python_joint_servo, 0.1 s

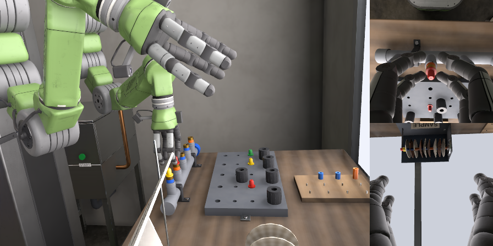R joints 30 -2 49 103 66 -121 -63, 568 -362 367, 82 0 -57, 0 100 0, 126, tips 18 -74 147, 18 74 147, -18 74 147, -18 -74 147. L joints -36 -19 54 81 115 154 61, 374 -15 91, 0 0 -100, -1 100 0, 17, tips 18 17 147, 18 -16 147, -18 -17 146, -18 17 146. Torso joints 739. Base. Camera 613 -794 409, -22 94 -26, 97 20 -10
right.servo_j([0.528, -0.040, 0.856, 1.803, 1.156, -2.118, -1.101])
right.gripper.move(0.126)
right.move_thumb(0.018, -0.074, 0.147)
right.move_index(0.018, 0.074, 0.147)
right.move_middle(-0.018, 0.074, 0.147)
right.move_ring(-0.018, -0.074, 0.147)
left.servo_j([-0.623, -0.337, 0.935, 1.413, 2.007, 2.688, 1.064])
left.gripper.move(0.017)
left.move_thumb(0.018, 0.017, 0.147)
left.move_index(0.018, -0.016, 0.147)
left.move_middle(-0.018, -0.017, 0.146)
left.move_ring(-0.018, 0.017, 0.146)
torso.move(0.739)
base.move(0.000, 0.000, 0.000)

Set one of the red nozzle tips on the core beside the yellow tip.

right.servo_j([0.528, -0.040, 0.857, 1.802, 1.157, -2.120, -1.101])
left.servo_j([-0.622, -0.342, 0.950, 1.407, 1.998, 2.698, 1.054])
left.gripper.move(0.034)
left.move_thumb(0.018, 0.025, 0.146)
left.move_index(0.018, -0.025, 0.147)
left.move_middle(-0.018, -0.025, 0.146)
left.move_ring(-0.018, 0.025, 0.146)
